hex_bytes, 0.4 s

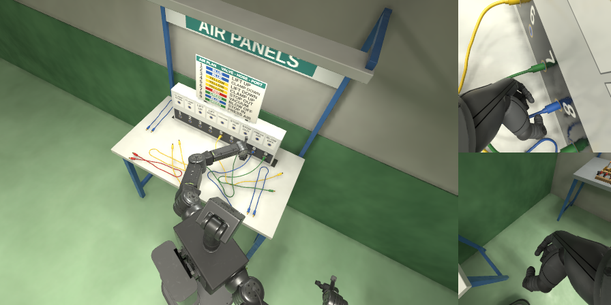R 524 1160 155, -29 78 55, 90 42 -13, 14, tips 14 21 90, 14 58 92, 5 37 62, -8 34 56, -18 33 50. L 275 1331 938, 80 57 15, 59 -74 -31, 15, tips 14 -20 91, 14 -59 91, 5 -37 62, -8 -34 55, -17 -33 50. Base. Camera 2212, 8 81 58, 99 -10 0

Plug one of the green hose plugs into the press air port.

7FF7FB7FF800800800D3B80080080080080080080080080080080080080080080057585C61E858716951D378008008008008008008008008008008008008008008007FC7FE800
